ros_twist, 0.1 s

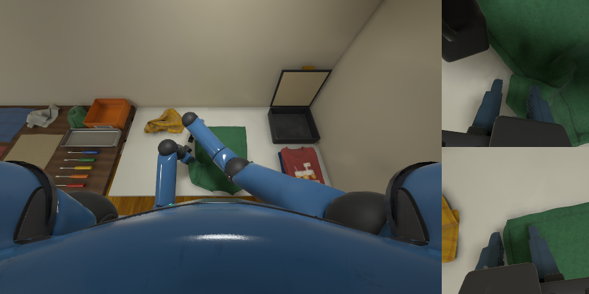R 610 141 57, 47 0 -89, 0 -100 0, 35. L 407 164 54, 22 -22 -95, -69 -72 0, 33. Base. Head 0 63. Camera 94 1 796, 45 0 -89, 0 -100 0

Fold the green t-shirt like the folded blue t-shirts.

right_twist: {linear: {x: 0.018, y: 0.036, z: -0.039}, angular: {x: 0.00, y: 0.00, z: 0.00}}
right_gripper: {position: 0.035}
left_twist: {linear: {x: 0.004, y: -0.009, z: -0.021}, angular: {x: 0.00, y: 0.00, z: 0.00}}
left_gripper: {position: 0.033}
cmd_vel: {linear: {x: 0.000, y: 0.000}, angular: {z: 0.00}}
head: {pan: 0.00, tilt: 0.00}
